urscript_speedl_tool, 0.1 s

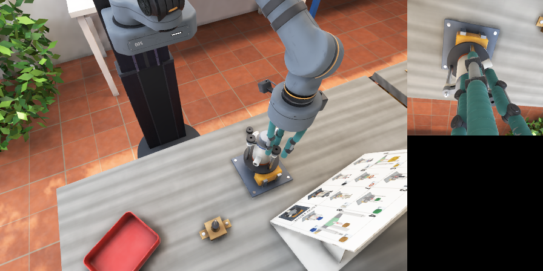R 176 563 354, -1 100 -1, -23 -1 -97, 32. Base. Camera 1581, -3 81 58, 100 4 0

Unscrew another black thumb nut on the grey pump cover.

speedl(in_tool([0.004, 0.000, -0.050, 0.00, 0.00, 0.65]), a=5)
rq_move(190)
set_base([0.000, 0.000, 0.00])
